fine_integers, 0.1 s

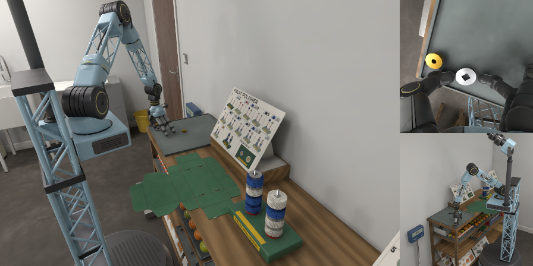R 502 364 14, -1 -1 -100, 20 -98 0, 47, tips 0 -36 158, 30 124 157, 0 34 160, -30 124 157. Base. Camera -86 -1053 740, 48 75 -45, 83 -56 -5
50247,36426,1448,31198,3188,-95,4738,0,-3649,15813,3034,12419,15728,0,3419,16018,-3034,12420,15728,0,0,0

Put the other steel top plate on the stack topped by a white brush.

50141,36413,1266,31208,3192,-83,4753,0,-3675,15819,3034,12398,15762,0,3417,16005,-3034,12399,15761,5,-9,4
